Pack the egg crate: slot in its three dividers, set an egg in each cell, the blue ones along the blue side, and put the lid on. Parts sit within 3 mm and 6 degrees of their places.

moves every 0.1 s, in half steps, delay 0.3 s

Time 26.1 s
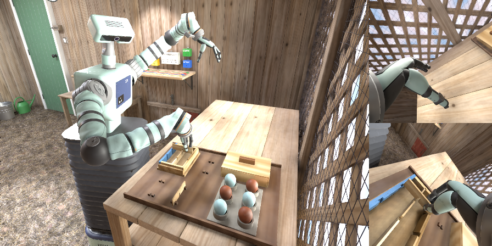C525 R498620445501600499536500593000t511532604i518544606m503543605e424585384 L528539519500600500401500514081t513510603i518411604m503410605e473513587

R494500497501494499500
R494502497
R496502496500500500500
R496502496
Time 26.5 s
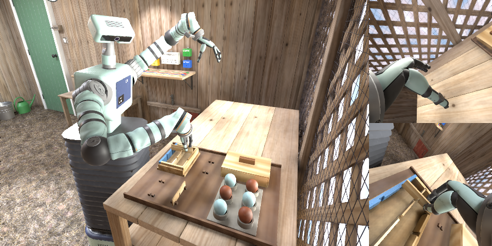C525 R498620444501600499532500595000t512533604i519544606m503544605e424585384 L528539519500600500401500514081t513510603i518411604m503410605e473513587

hold
hold
R497500497501506499500
R497498497501514499500
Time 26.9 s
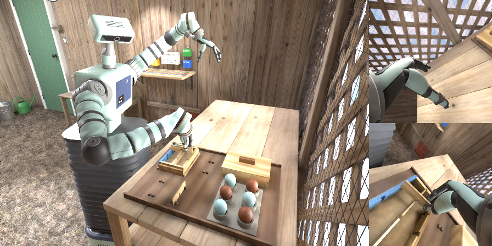C525 R497620444501600499532500595000t512533604i519544606m503545605e424585384 L528539519500600500401500514081t513510603i518411604m503410605e473513587

R496496496501516499500
R496496496501516499500
Rt504516494i498489495m501494498
R496504496500504500500
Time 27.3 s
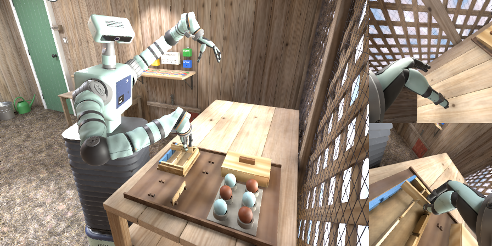C525 R498619445502600499534500594000t512533604i519544606m503545605e424585384 L528539519500600500401500514081t513510603i518411604m503410605e473513587

hold
hold
hold
R496502496500498494500
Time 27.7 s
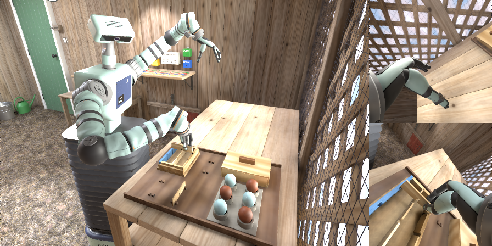C525 R498619445502600499543500590000t512533604i518544606m503544606e422584383 L528539519500600500401500514081t513510603i518411604m503410605e473513587

R496500496497498492500
R496504496
R496510496500500497500
R494510497
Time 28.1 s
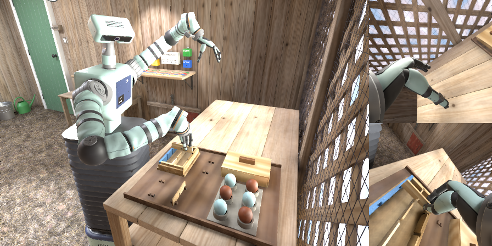C525 R498619445504600499542500591000t512533604i518544606m503544606e422584383 L528539519500600500401500514081t513510603i518411604m503410605e473513587

R494508497
R496512496503500503500
R497514494504500507500
R499510496504500507500
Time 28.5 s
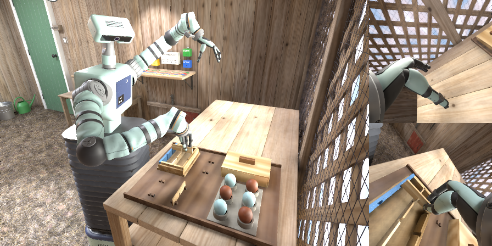C525 R498620445506600497542500591000t512532604i518544606m503544606e421585383 L528539519500600500401500514081t513510603i518411604m503410605e473513587

R499506496
R497504494501502501500t505516494m500494497
R496502496
hold
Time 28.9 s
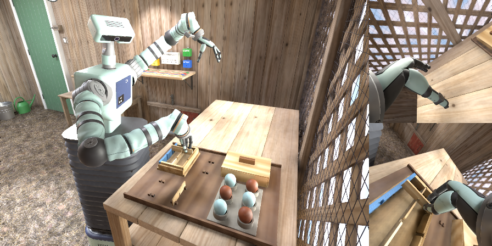C525 R498622445502600499542500591000t512532604i517544605m503544606e422586383 L528539519500600500401500514081t513510603i518411604m503410605e473513587

hold
R496510496500500497500
R496516496499500496500
R494520494499500496500
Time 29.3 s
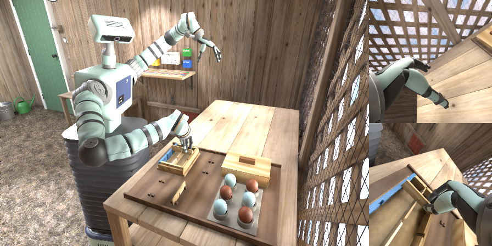C525 R498622445502600500542500591000t512532604i517544605m503544606e422586383 L528539519500600500401500514081t513510603i518411604m503410605e473513587

R494520494499500496500
R496516496499500496500
R496512496
hold
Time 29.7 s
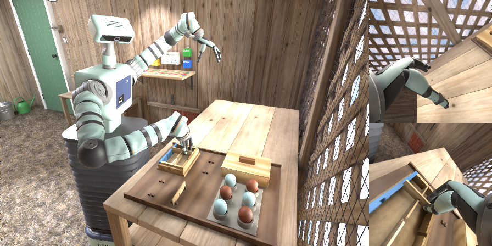C525 R497624444504600498542500591000t512532604i517544605m503544606e421587384 L528539519500600500401500514081t513510603i518411604m503410605e473513587

hold
hold
Rt503509498i500494498m501497499
R496504496t500501500i500500501m500499500
